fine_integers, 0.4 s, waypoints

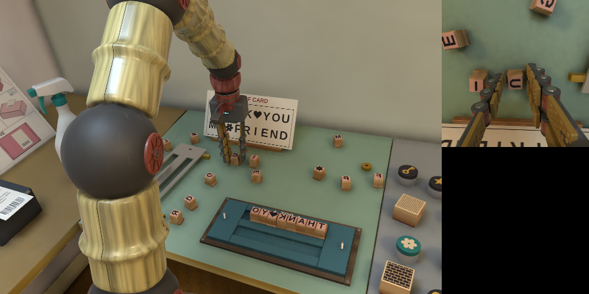R 613 -82 37, 0 -1 -100, 25 97 -1, 33. Base. Camera -248 -199 675, 81 14 -57, 10 -99 -11
61266,-8158,3696,-3977,-31140,89,3255,0,0,0

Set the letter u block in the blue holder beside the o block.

61067,-8178,3696,-3977,-31143,90,1858,-38,10,-1
